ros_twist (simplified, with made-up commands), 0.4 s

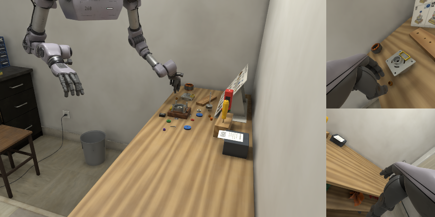R 322 -291 287, 35 -8 -93, 93 13 34, 96, tips 15 -12 123, 26 105 124, 5 106 125, -16 106 122, -40 102 103. L 158 518 71, 1 0 -100, 42 -91 0, 24, tips 15 -27 124, 22 -66 125, 5 -66 126, -11 -40 66, -27 -38 60. Base. Camera 1273 -666 658, -66 63 -41, 68 73 3

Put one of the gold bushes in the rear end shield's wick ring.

right_twist: {linear: {x: 0.000, y: 0.000, z: 0.000}, angular: {x: 0.00, y: 0.00, z: 0.00}}
right_gripper: {position: 0.096}
right_thumb: {thumb_x: 0.000, thumb_y: 0.000, thumb_z: 0.000}
right_index: {index_x: 0.000, index_y: 0.000, index_z: 0.000}
right_middle: {middle_x: 0.000, middle_y: 0.000, middle_z: 0.000}
right_ring: {ring_x: 0.000, ring_y: 0.000, ring_z: 0.000}
right_little: {little_x: 0.000, little_y: 0.000, little_z: 0.000}
left_twist: {linear: {x: -0.009, y: 0.008, z: -0.026}, angular: {x: 0.00, y: 0.02, z: 0.15}}
left_gripper: {position: 0.024}
left_thumb: {thumb_x: 0.000, thumb_y: 0.000, thumb_z: 0.000}
left_index: {index_x: 0.000, index_y: 0.000, index_z: 0.000}
left_middle: {middle_x: 0.000, middle_y: 0.000, middle_z: 0.000}
left_ring: {ring_x: 0.000, ring_y: 0.000, ring_z: 0.000}
left_little: {little_x: 0.000, little_y: 0.000, little_z: 0.000}
cmd_vel: {linear: {x: 0.000, y: 0.000}, angular: {z: 0.000}}
